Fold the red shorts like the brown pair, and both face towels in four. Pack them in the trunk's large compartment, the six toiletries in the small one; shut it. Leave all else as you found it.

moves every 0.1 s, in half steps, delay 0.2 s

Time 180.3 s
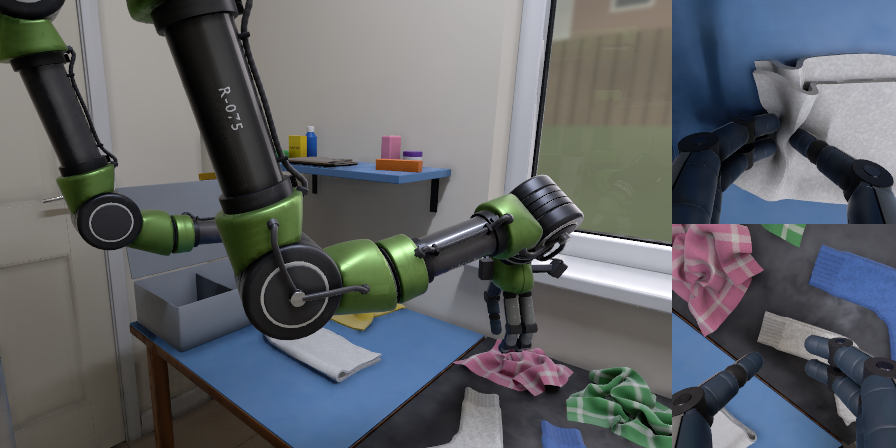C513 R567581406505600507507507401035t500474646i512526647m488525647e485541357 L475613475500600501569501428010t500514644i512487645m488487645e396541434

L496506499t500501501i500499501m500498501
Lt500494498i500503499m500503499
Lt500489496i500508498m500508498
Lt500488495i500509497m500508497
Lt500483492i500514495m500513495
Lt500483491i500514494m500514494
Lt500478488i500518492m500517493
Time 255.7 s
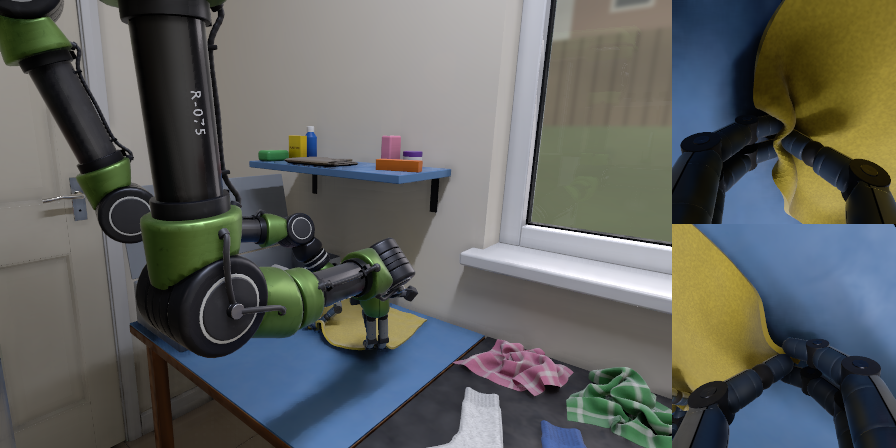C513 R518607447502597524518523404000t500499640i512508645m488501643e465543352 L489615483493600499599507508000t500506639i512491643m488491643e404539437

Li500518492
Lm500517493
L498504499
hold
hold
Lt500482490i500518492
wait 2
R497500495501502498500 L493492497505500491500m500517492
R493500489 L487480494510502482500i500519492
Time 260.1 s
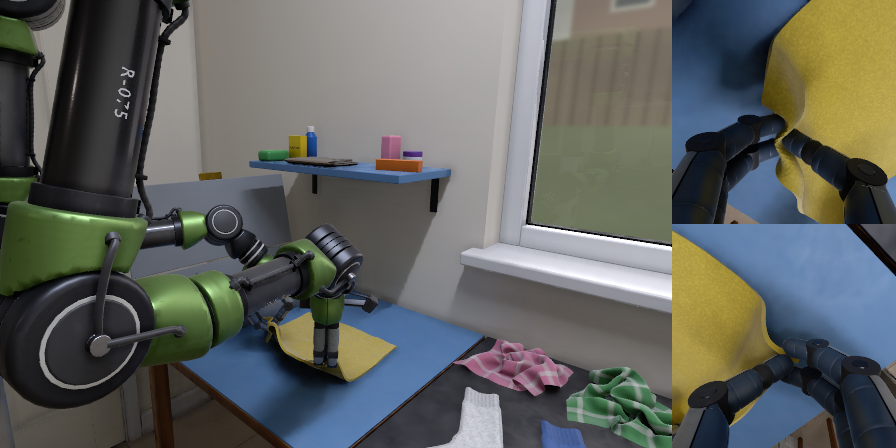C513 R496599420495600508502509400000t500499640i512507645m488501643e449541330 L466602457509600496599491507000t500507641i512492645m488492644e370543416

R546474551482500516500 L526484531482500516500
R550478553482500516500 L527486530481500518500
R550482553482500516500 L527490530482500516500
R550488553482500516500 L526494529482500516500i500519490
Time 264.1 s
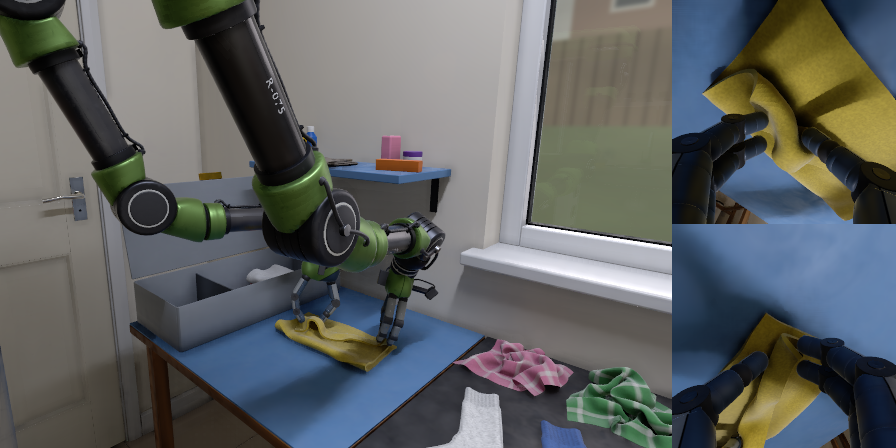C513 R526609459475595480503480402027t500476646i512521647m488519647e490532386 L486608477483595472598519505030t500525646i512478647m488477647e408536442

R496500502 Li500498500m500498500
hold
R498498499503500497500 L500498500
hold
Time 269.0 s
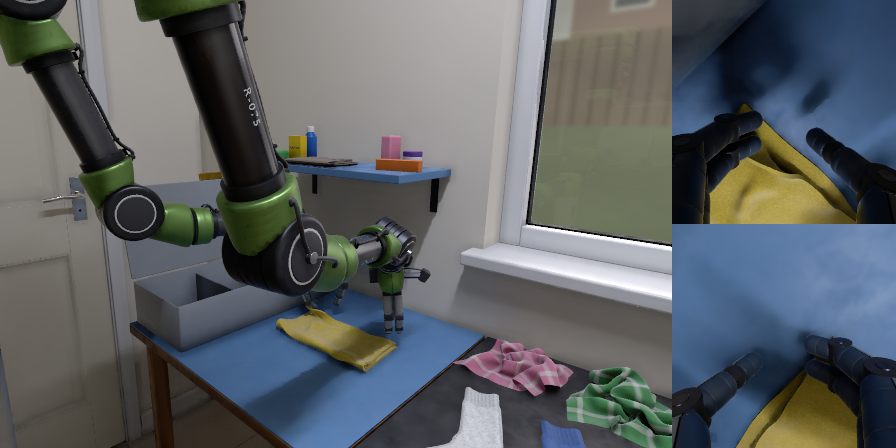C513 R533605470511599512497513401036t500473645i512525647m488526647e479539374 L493606500510599512599490499039t500528646i512473647m488473647e402539440

R554442389498494499500 L480462476502540507500t500501500i500498500m500498500
R553442384497492500500 L474472471501542508500m500499500
R551442380496492502500 L468478469498544509500t500502500i500498500m500498500
R553444378495492503500 L464484465497546510500m500499500
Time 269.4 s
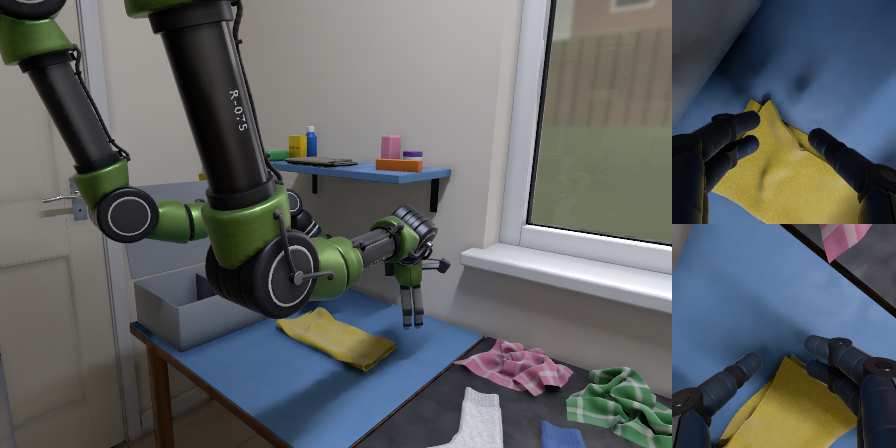C513 R541597456512598514500514401036t500473645i512525647m488526647e477541367 L491600498511599513598492482041t500530646i512471647m488471647e401539439

R552446375493492505500 L464488465496546512500m500499500
R552452375492494504500 L466494469496542512500
R553458378492494504500 L470500473493538512500
R553464384492496504500 L472506477491534511500
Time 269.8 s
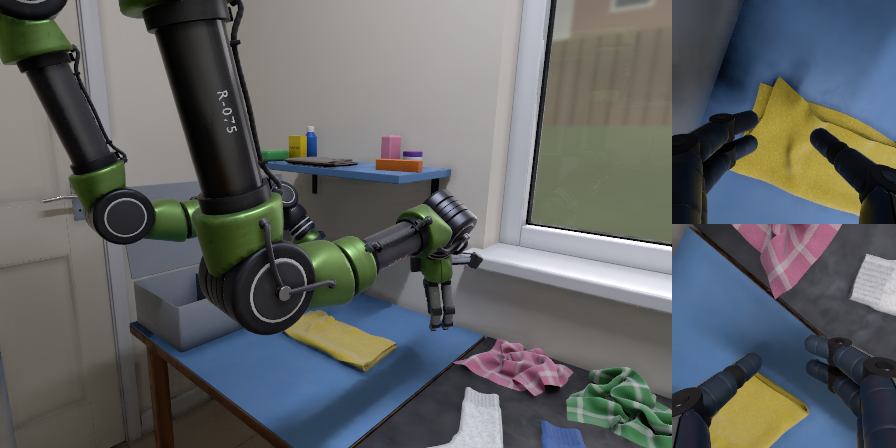C513 R551587435510599512504511401036t500473645i512525647m488526647e477542360 L485597492508599509590497456044t500531646i512470647m488470647e399540438

R554468389493496505500 L474510481488532511500t500501500i500499500m500499500
R552472395493496505500 L476514485490528510500
R546476406493496505500 L479514488492524509500
R531484433 L485510493495518506500
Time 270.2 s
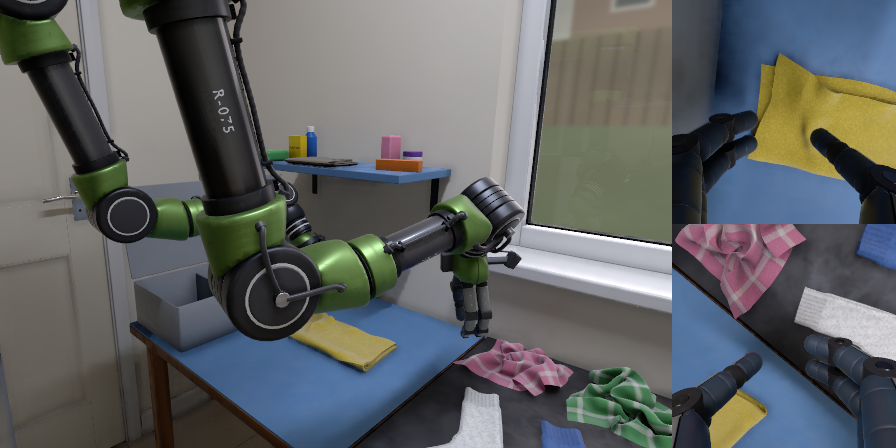C513 R560582418507599509506508401036t500473645i512525647m488526647e480542358 L481599488503600503580499441045t500532646i512469647m488470647e400539440

R516490461
hold
hold
hold
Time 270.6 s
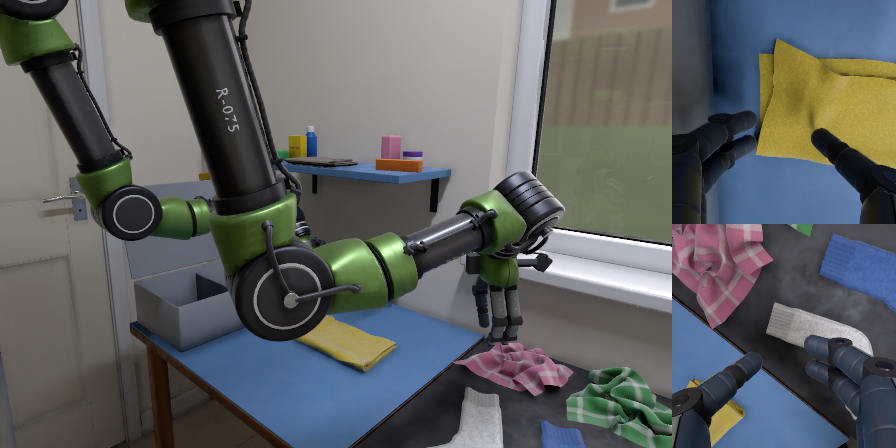C513 R564580409506600507508506400036t500473645i512525647m488526647e483541357 L480600487500600500576500435046t500532646i512469647m488469647e401539441

hold
L497516497t500499500i500501500m500501500
L497534495499498502500
L498548493
L499552494
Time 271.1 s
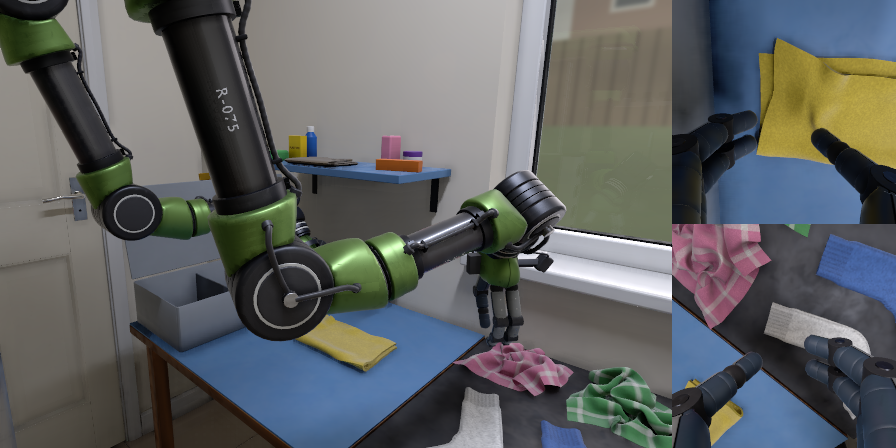C513 R564580409506600506508506400036t500473645i512525647m488526647e483541357 L480601487500600500576500434046t500532646i512469647m488469647e401539441

L498548496
L497540497
L498528499
L498520499
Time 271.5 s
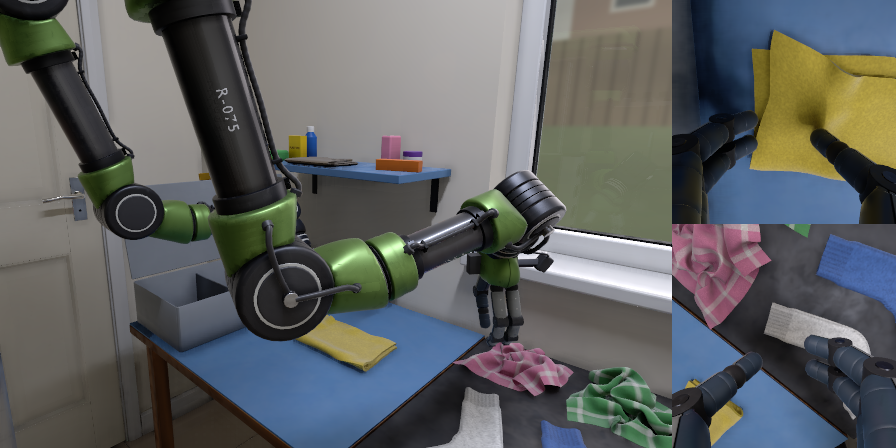C513 R564580409506600506507506400036t500473645i512525647m488526647e483541357 L479609486499600499576500435044t500531646i512470647m488470647e402538442

hold
hold
hold
Lt500499500
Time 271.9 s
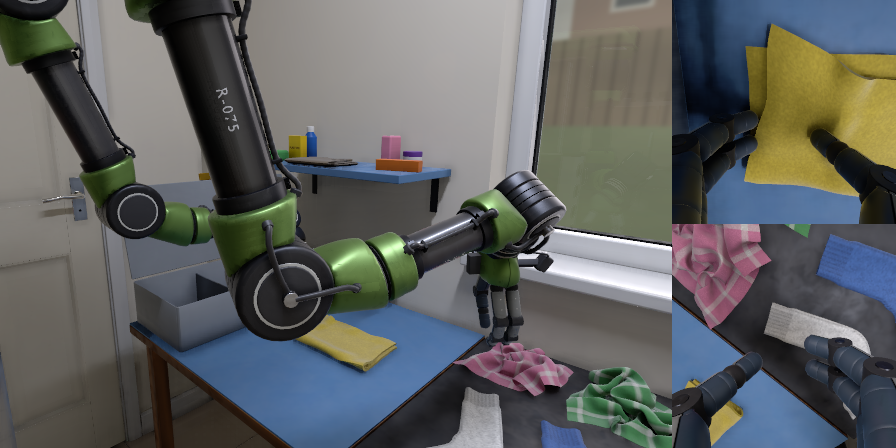C513 R564580409506600506507506400036t500473645i512525647m488526647e483541357 L480613486500600500576500435044t500531646i512470647m488470647e403538442

hold
Lt500499499
hold
L497502500
L497504500
L497504500
L498504499
Lt500500501
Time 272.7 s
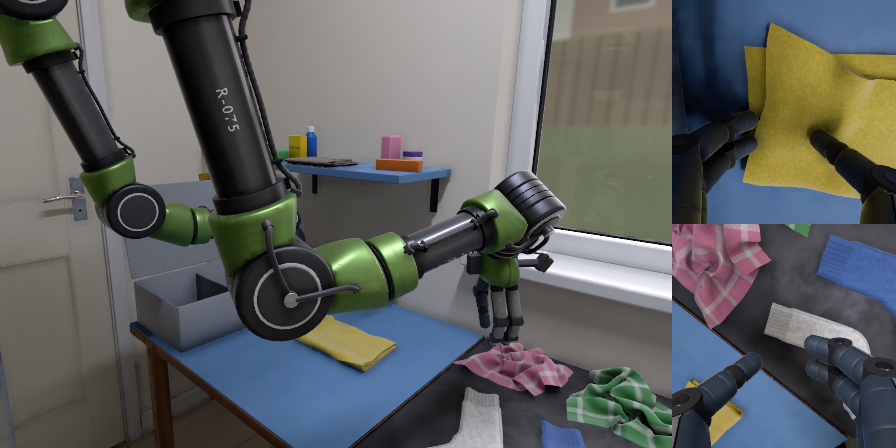C513 R564580409506600506507506400036t500473645i512525647m488526647e483541357 L480613486500600500576500435043t500531645i512470647m488470647e403538442

L498504499
L497504500
L497506500i500501500
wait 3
Lt500496499i500504499m500503499
L498504499503500503500t500486497i500511498m500510498
L500504497t500476492i500518495m500518495
L501504496503502503500t500470487i500523492m500524492
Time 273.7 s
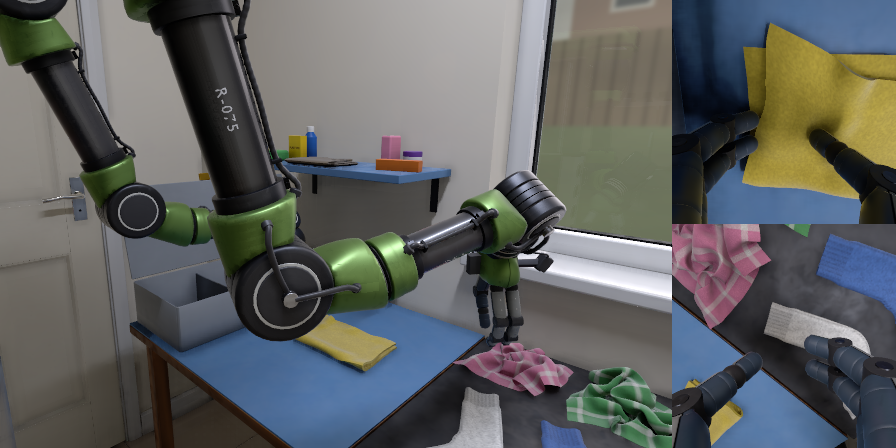C513 R564580409506600506507506400036t500473645i512525647m488526647e483541357 L480613486500600500576500435037t500527645i512474646m488473646e403538442

L501502496503502503500t500475489i500521493m500521493
L502502494t500487495i500514496m500514496
L502502494503500503500t500490497i500511498m500511498
L502504494t500491498i500509498m500510498
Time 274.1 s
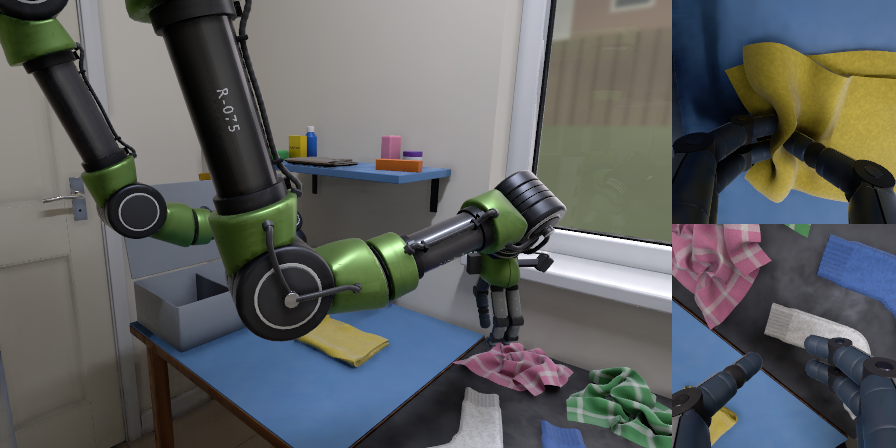C513 R564580409506600506508506400036t500473645i512525647m488526647e483541357 L480614486498600501575502434002t500508638i512489642m488488642e403538442

L501504496503500503500t500485494i500514495m500515495
L501504496
L501506496503500503500t500483491i500517493m500518493
L501506496t500482490i500518492
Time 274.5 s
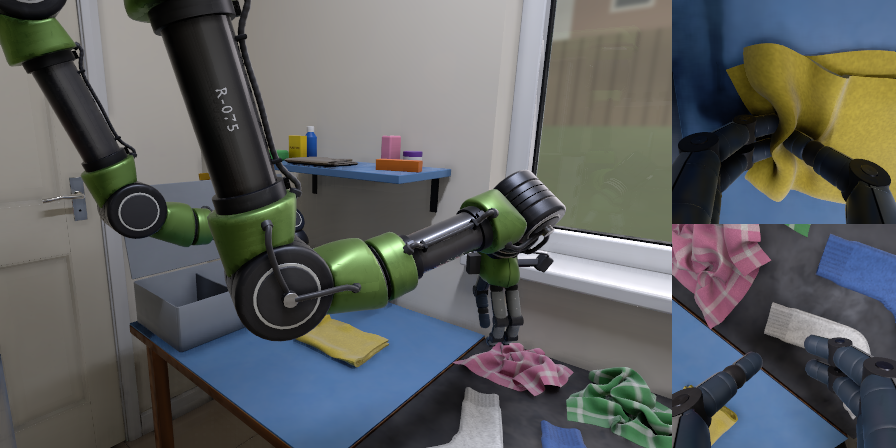C513 R564580409506600506508506400036t500473645i512525647m488526647e483541357 L481614485497600503575504434002t500507640i512489644m488488644e404538442

L501504496m500519492
hold
hold
hold
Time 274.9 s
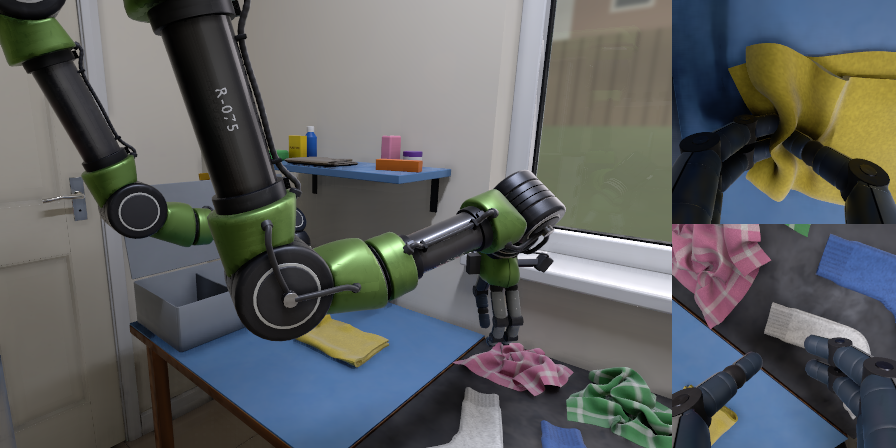C513 R564580409506600506508506400036t500473645i512525647m488526647e483541357 L481614485496600504576505435001t500507640i512489644m488488644e404538442

L497506497
hold
hold
L497504497
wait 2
L498494496500500503500
L499482494
L502470494502500504500
L506462492503500505500i500518492
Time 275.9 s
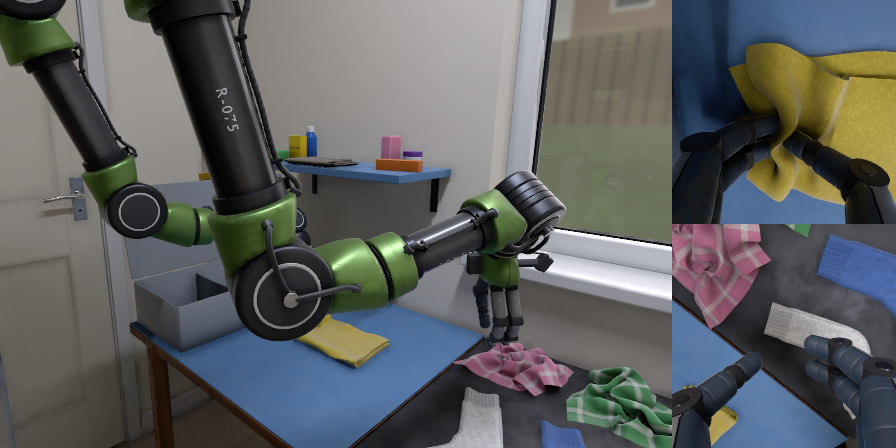C513 R564580409506600506507506400036t500473645i512525647m488526647e483541357 L481613485495600504575506435001t500507640i512490644m488488644e404538442

L509458489507500508500
L511460486510500510500t500481490
L515462484511500512500m500519492
L515468484510500510500
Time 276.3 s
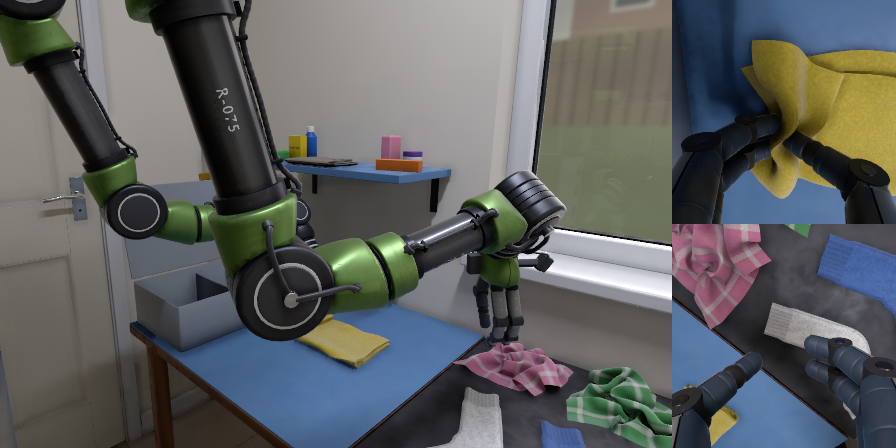C513 R564580409506600506507506400036t500473645i512525647m488526647e483541357 L483608483491599507575511435001t500507640i512490644m488489644e405538440

L513478487507498508500i500518491
L506486492i500519491
hold
Lm500520491
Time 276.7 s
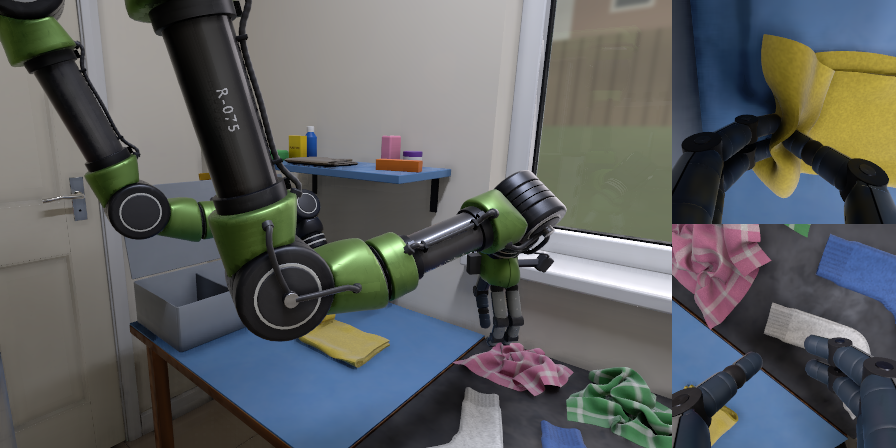C513 R564580409506600506507506400036t500473645i512525647m488526647e483541357 L485604482486598511575517436001t500507641i512490645m488489645e407538440

Lt500480489
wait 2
L505492494505502504500
L513486487509502508500
L522480479514502511500
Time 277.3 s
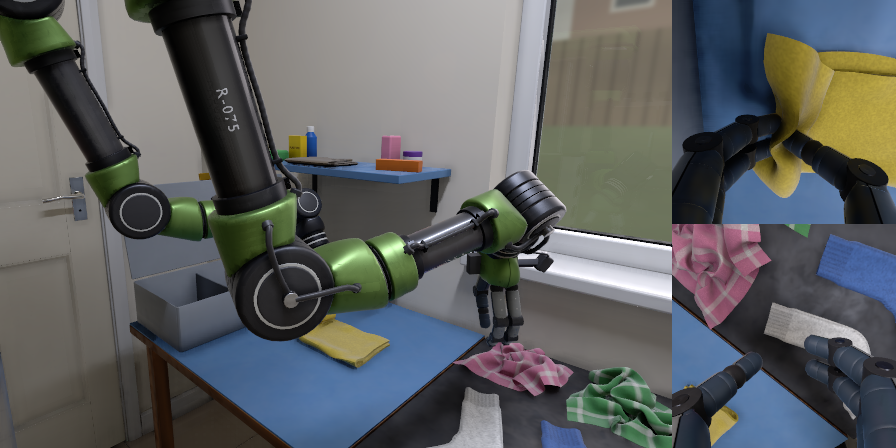C513 R564580409506600506507506400036t500473645i512525647m488526647e483541357 L485603482486598511575518436000t500507641i512490645m488489645e407537440

L526480475514500514500
L530482470516500515500
L531486468516500518500
L535488467516502518500
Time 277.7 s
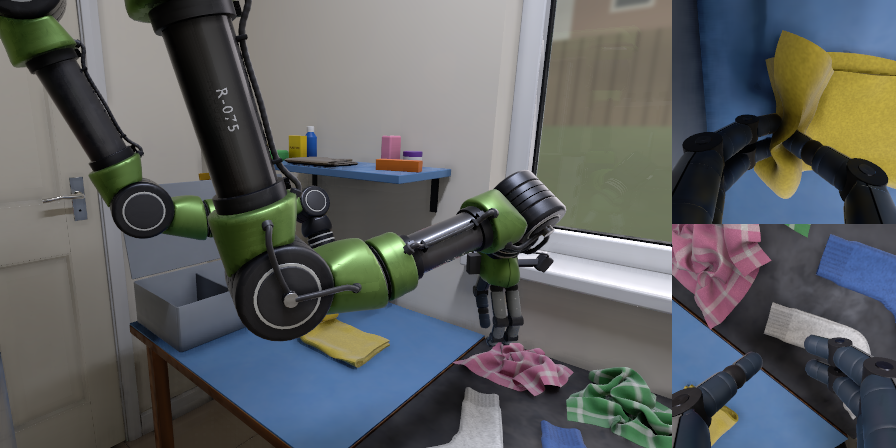C513 R564580409506600506507506400036t500473645i512525647m488526647e483541357 L488601479480596517573527437000t500507641i512490645m488489645e411536439

L537490463516500518500
L539494462517500517500
L539498462517500517500
L539504462517500517500i500520490
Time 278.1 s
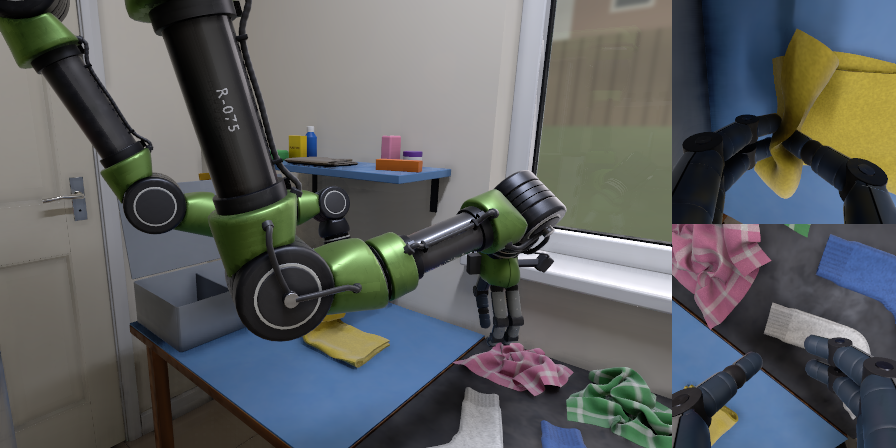C513 R564580409506600506507506400036t500473645i512525647m488526647e483541357 L493599475472593525570538439000t500506641i512490645m488489645e417534438

L537508463515500517500m500521490
L536514465515500517500
L535516467514500514500
L531520468513500513500
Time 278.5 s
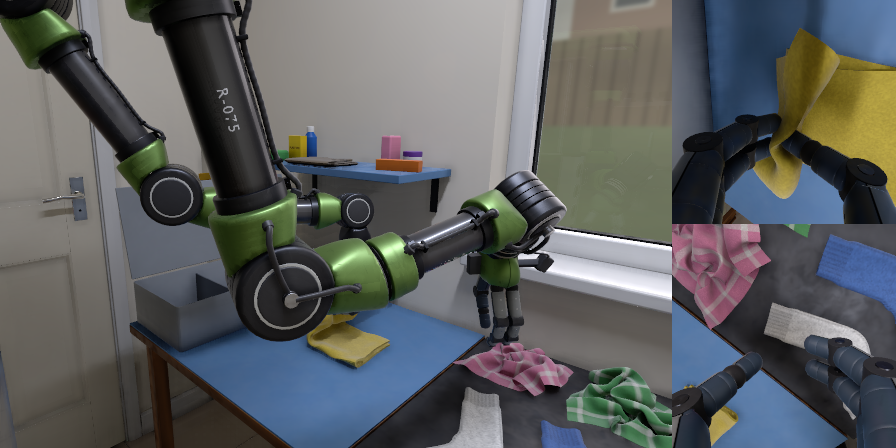C513 R564580409506600506507506400036t500473645i512525647m488526647e483541357 L500600469463587533566550443000t500506641i512490645m488488645e427529436

L528522471513500513500
L525524476511500512500
L519522480510500510500
L511514483t500481489
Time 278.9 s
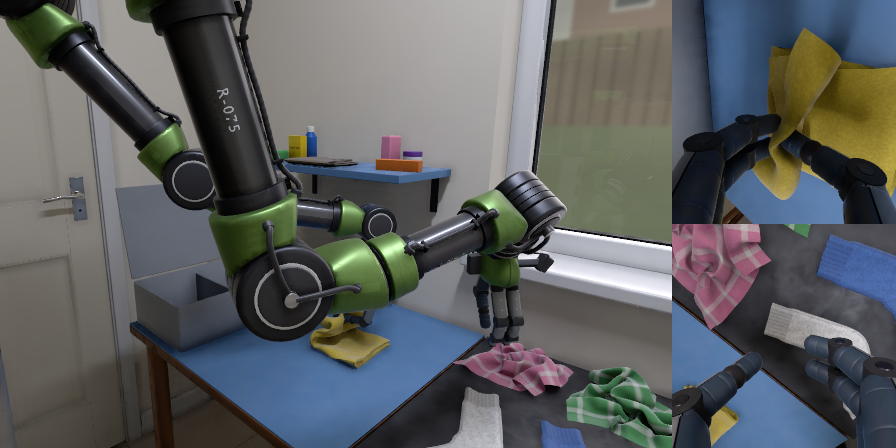C513 R564580409506600506507506400036t500473645i512525647m488526647e482541357 L506603464454580539560560448000t500506641i512490645m488488645e442519434

hold
hold
hold
hold
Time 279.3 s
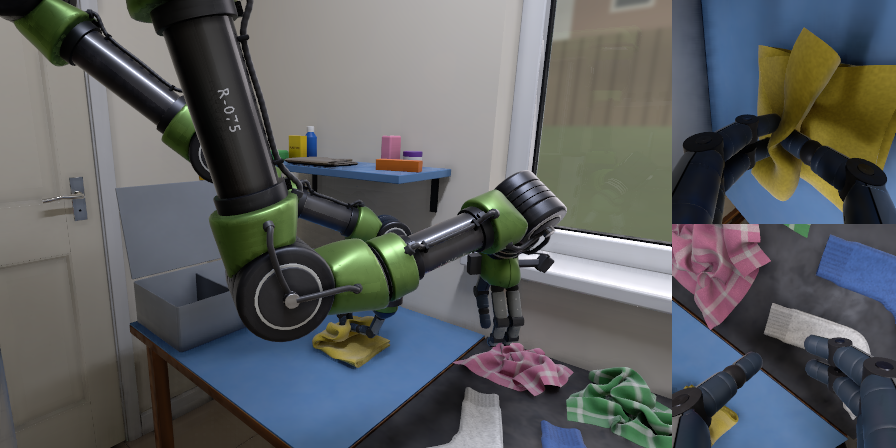C513 R564580409506600506507506400036t500473645i512525647m488526647e482541357 L508606462451577542558564450000t500506641i512490645m488488645e449511434

hold
hold
hold
hold
L494498501
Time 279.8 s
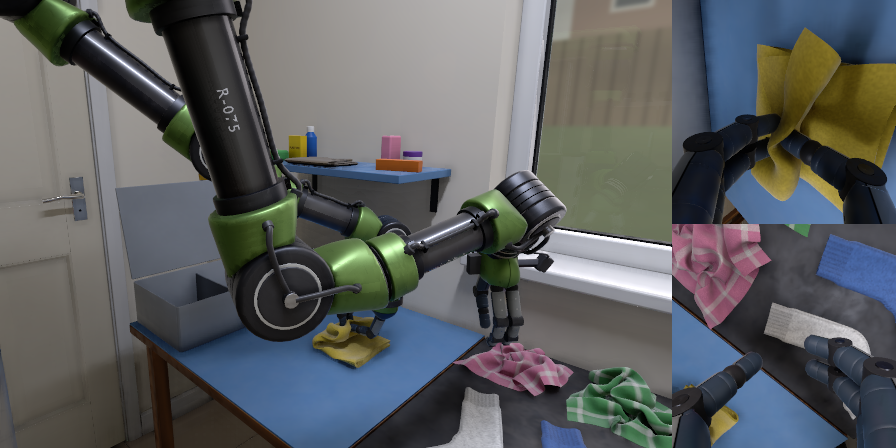C513 R564580409506600506507506400036t500473645i512525647m488526647e482541357 L508606462452577542558564450000t500506641i512490645m488488645e449511434

hold
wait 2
L500500497
L503502493500500497500
L508504491498500496500
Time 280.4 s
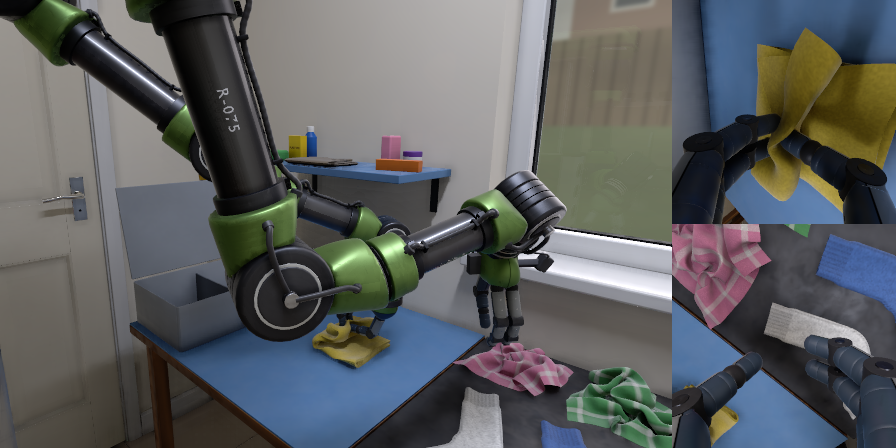C513 R564580409506600506507506400036t500473645i512525647m488526647e482541357 L508606462452577542558564450000t500506641i512490645m488488645e449511434

L506504489497500495500
L503502493
hold
hold
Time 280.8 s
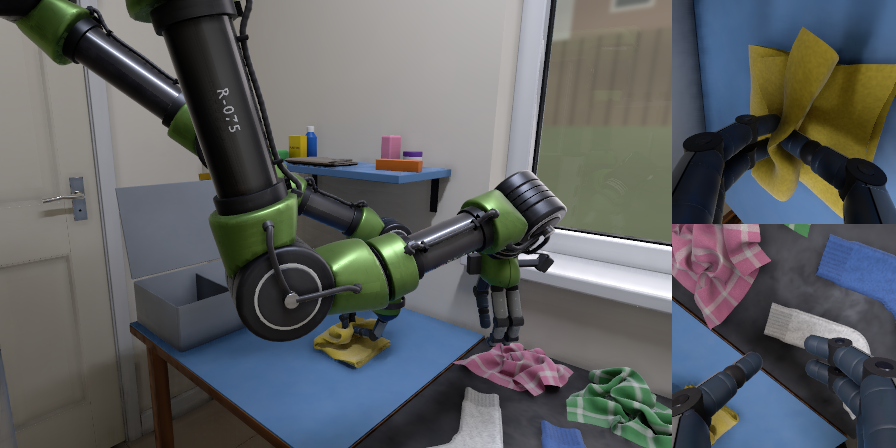C513 R564580409506600506507506400036t500473645i512525647m488526647e482541357 L510607461453578541559562449000t500506641i512490645m488488645e452508434

hold
hold
L498500499497500495500t500483491i500518491m500519491
L497500497492500488500t500495498i500508496m500509496
L499502494487500481500t500509503i500496500m500497500
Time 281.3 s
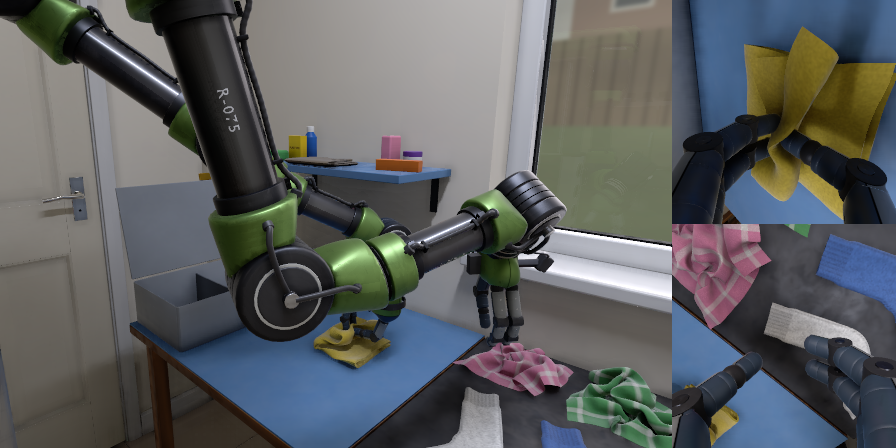C513 R564580409506600506507506400036t500473645i512525647m488526647e482541357 L510607460454579540560561448000t500506641i512490645m488488645e452508434

L501502493482500478500t500513505i500492501m500494501
L503500493480500474500t500519505i500487501m500489501
L503500493479500472500i500491501m500492501
L503498493479500472500t500510501i500491501m500491501
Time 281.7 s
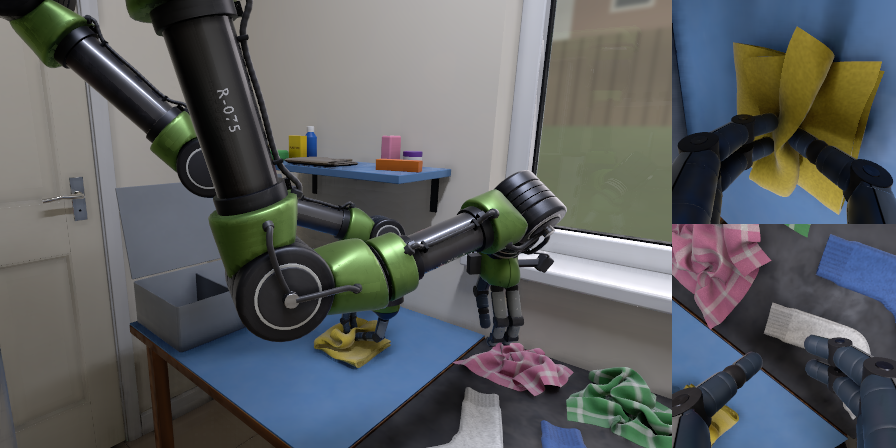C513 R564580409506600506507506400036t500473645i512525647m488526647e482541357 L511608459461585535565552445013t500515644i512485646m488485646e443517434

L502498494480502474500t500503500i500497500m500496500
L504498495480502474500t500504499i500494500m500494500
L502498494480502474500i500496500m500496500
L502498494482500475500t500505500i500493500m500494500
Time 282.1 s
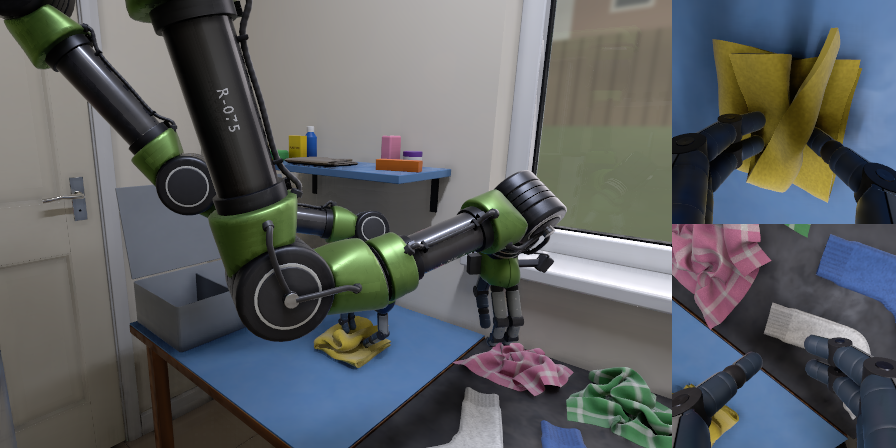C513 R564580409506600506507506400036t500473645i512525647m488526647e483541357 L512608458476594524572534439034t500527646i512476647m488475647e432526435

L501498496485500477500t500503500i500496500m500496500
L502498494487500481500t500505500i500495500m500495500
L503498497490500484500
L500500497
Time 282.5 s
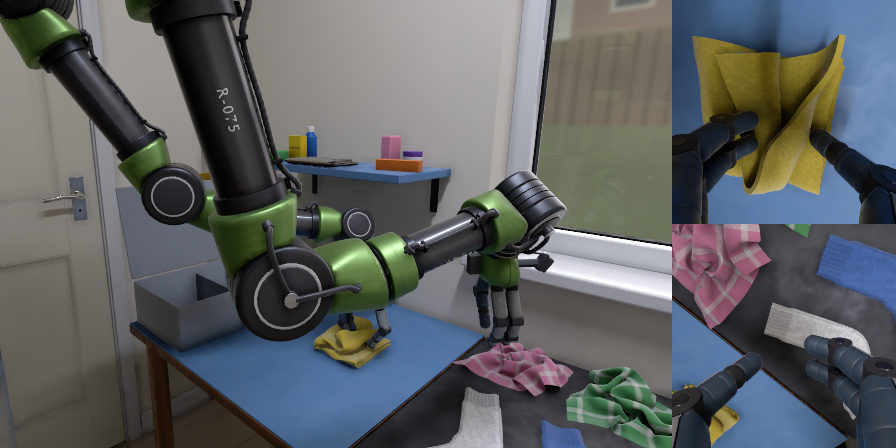C513 R564580409506600506507506400036t500473645i512525647m488526647e483541357 L514608457489598516575519436045t500531645i512470647m488470647e426530435

hold
Li500499500
hold
hold
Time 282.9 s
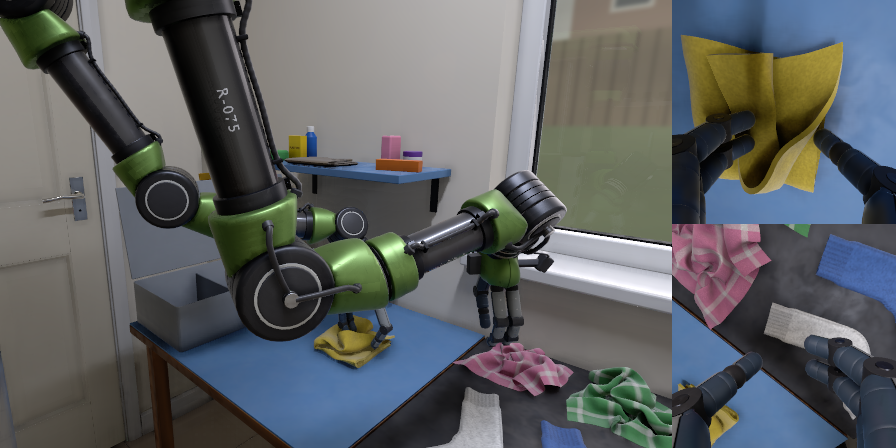C513 R564580409506600506507506400036t500473645i512525647m488526647e483541357 L514608457493599513576514436050t500534645i512467647m488468647e424531435

L504500495498500499500
L510502488496500499500
L517502483494502498500
L519500480493502497500
L520500478493502497500
L520500475494500495500
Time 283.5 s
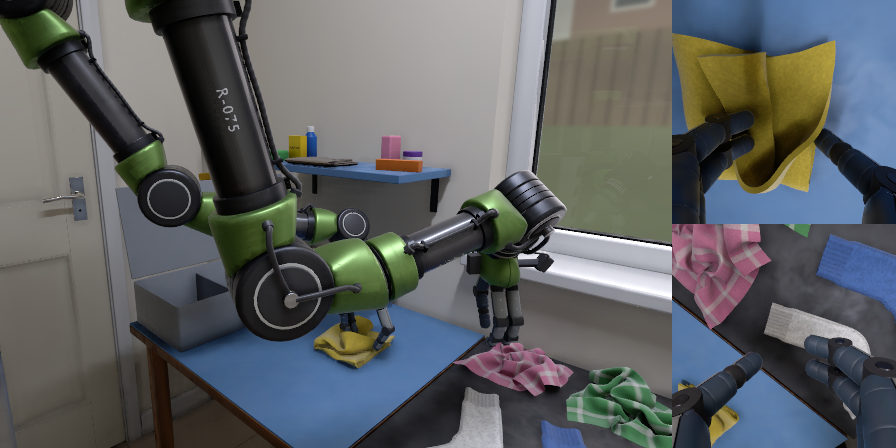C513 R564580409506600506507506400036t500473645i512525647m488526647e483541357 L516609455494599511575512435050t500534645i512467647m488467647e426530436

L521498474494500495500
L523498472
L524498473497500495500
L524500473497500495500
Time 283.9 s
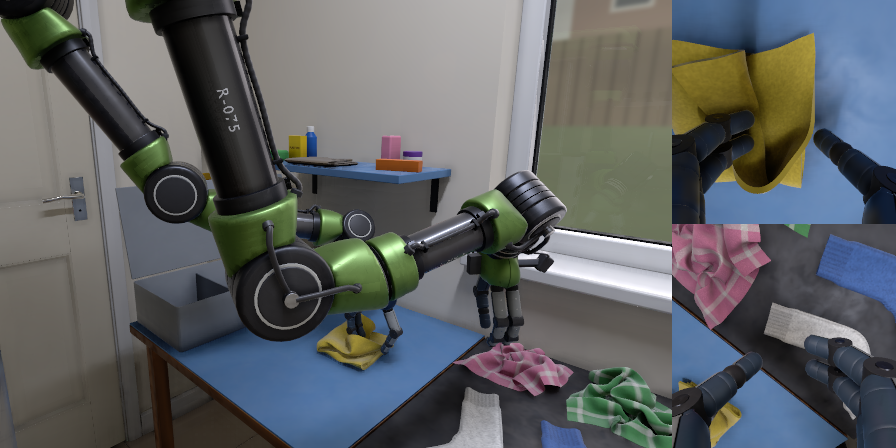C513 R564580409506600506507506400036t500473645i512525647m488526647e483541357 L519609452496600508575509435050t500534645i512467647m488467647e428529435

L524498473497500495500
L524498473
L523496475497500497500
L522496476m500500499
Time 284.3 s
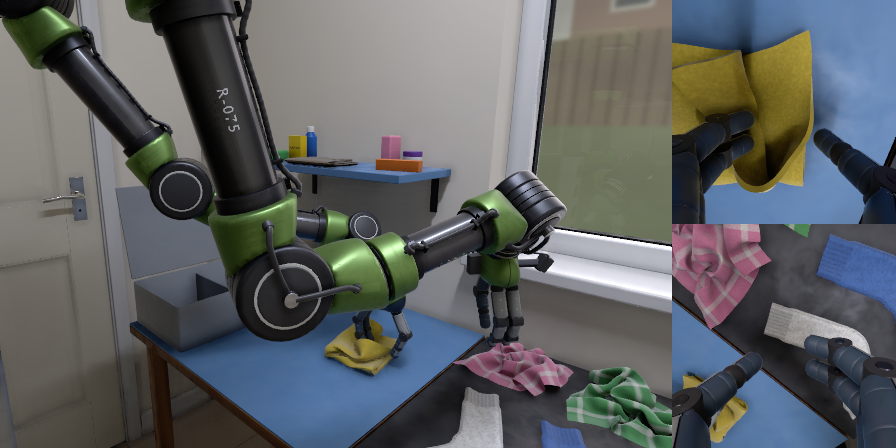C513 R564580409506600506507506400036t500473645i512525647m488526647e483541357 L524609447498600506576505435050t500534645i512467647m488467647e432526435

L522496479
L518496481
L511496486500500497500
hold
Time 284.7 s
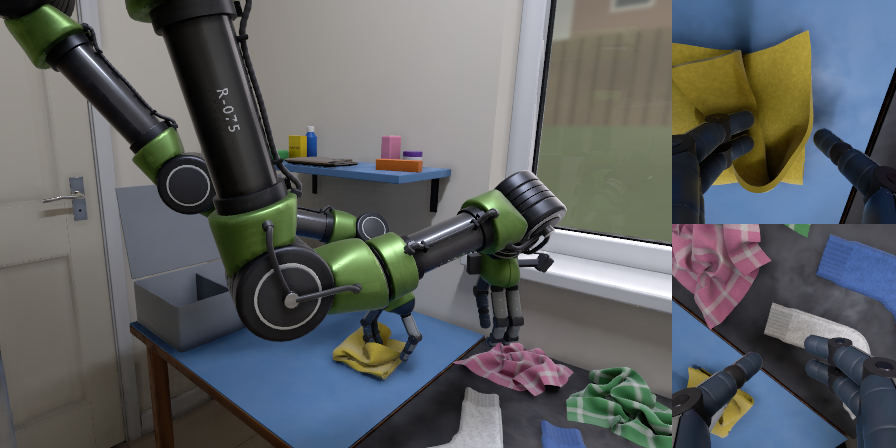C513 R564580409506600506507506400036t500473645i512525647m488526647e483541357 L528609444499600505576504435050t500534645i512467647m488467646e435524434

L501498496
L498498499m500500501
hold
hold
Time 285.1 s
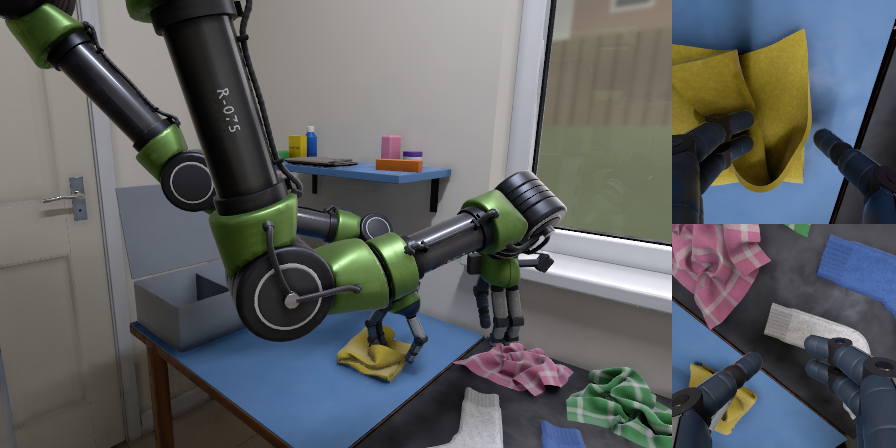C513 R564580409506600506507506400036t500473645i512525647m488526647e482541357 L530609442500600505576503435050t500534645i512467647m488466647e436523434

hold
L496480502
L495460503
L487442510500496500500
L479434516499494502500
L470444527499490502500
